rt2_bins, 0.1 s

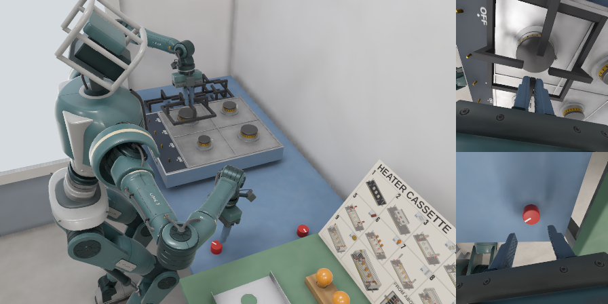R 273 -350 83, -21 -5 -98, 25 -97 -1, 54. L 393 225 186, 1 -22 -98, 100 0 1, 10. Base. Camera -85 -1105 1066, 35 70 -62, 91 -41 6

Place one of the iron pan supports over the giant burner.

0 128 128 128 128 128 128 131 128 128 124 127 127 130 255 128 128 128
